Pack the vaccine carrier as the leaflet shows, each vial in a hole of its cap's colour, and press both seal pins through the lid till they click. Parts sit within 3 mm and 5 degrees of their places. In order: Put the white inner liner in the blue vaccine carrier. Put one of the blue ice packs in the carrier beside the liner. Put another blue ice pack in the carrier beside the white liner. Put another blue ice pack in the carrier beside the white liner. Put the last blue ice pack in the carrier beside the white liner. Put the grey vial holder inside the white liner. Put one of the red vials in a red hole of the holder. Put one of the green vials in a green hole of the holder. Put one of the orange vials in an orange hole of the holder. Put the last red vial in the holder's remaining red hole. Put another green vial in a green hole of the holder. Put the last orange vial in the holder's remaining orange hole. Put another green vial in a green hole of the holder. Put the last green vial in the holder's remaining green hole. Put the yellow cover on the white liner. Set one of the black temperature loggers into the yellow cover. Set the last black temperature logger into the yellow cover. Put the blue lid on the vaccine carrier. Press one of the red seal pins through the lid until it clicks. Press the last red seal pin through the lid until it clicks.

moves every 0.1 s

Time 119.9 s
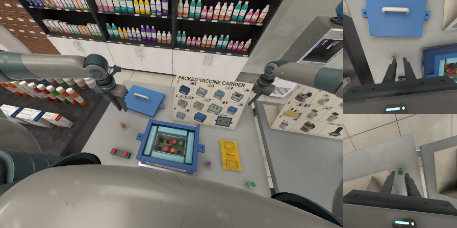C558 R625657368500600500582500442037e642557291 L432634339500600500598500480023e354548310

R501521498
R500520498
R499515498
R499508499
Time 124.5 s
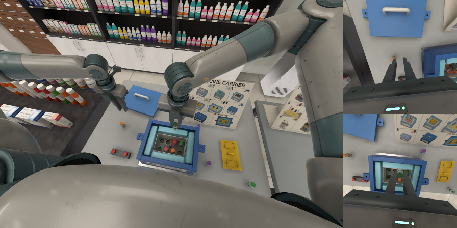C558 R501622309499600500597501476021e580531328 L432634339500600500598500481023e355548310

R445557483500495501500
R464567489
R481564493
R492552496e487538502
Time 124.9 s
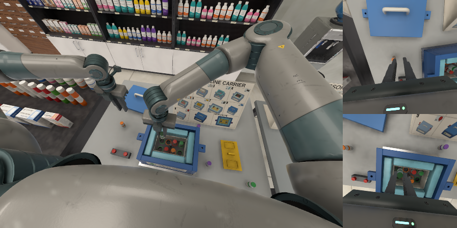C558 R487638305499600500598501480021e563546332 L433633339500600500598500481023e355548311

R498533497
R500517498
hold
hold
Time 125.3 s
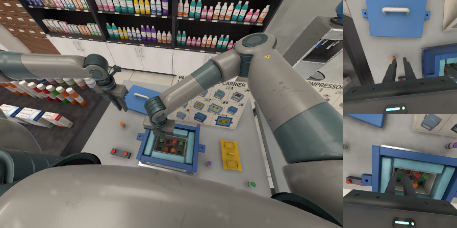C558 R485649304498600500598502481021e561552332 L432633339500600500598500480023e355548310

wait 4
R501499499
R502500499
hold
hold
